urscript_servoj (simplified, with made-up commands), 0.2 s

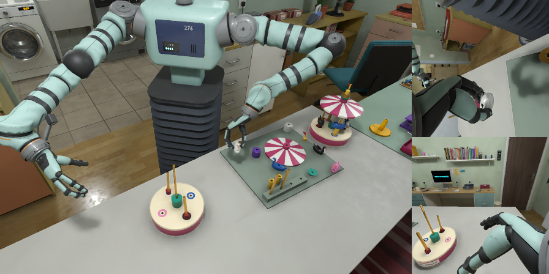R joints 75 23 -32 15 129 -84 0, 644 -120 200, -35 62 -70, 88 47 -2, 81, tips 13 -10 103, 18 89 104, 3 90 105. L joints 27 91 -61 139 37 -35 -1, 333 269 109, 53 22 -82, -14 97 17, 20, tips 13 -23 104, 20 -57 105, 5 -55 105. Torso joints 322. Base. Camera 1002 263 711, -75 -12 -65, -18 98 2
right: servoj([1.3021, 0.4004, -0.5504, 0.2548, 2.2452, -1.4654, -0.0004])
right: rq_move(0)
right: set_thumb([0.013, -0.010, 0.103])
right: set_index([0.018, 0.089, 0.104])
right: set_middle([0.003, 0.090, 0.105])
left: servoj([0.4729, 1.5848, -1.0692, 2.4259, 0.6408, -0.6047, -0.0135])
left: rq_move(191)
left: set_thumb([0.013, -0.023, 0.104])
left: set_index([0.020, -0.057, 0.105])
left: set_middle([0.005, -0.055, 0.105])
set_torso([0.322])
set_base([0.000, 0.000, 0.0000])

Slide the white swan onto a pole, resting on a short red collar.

right: servoj([1.2989, 0.4027, -0.5508, 0.2632, 2.2447, -1.4643, 0.0033])
left: servoj([0.7341, 1.5690, -1.1478, 2.4161, 0.9811, -0.6308, -0.2487])
left: rq_move(240)
left: set_thumb([0.014, -0.032, 0.102])
left: set_index([0.019, -0.052, 0.104])
left: set_middle([0.005, -0.051, 0.104])
set_base([0.000, 0.000, -0.0001])
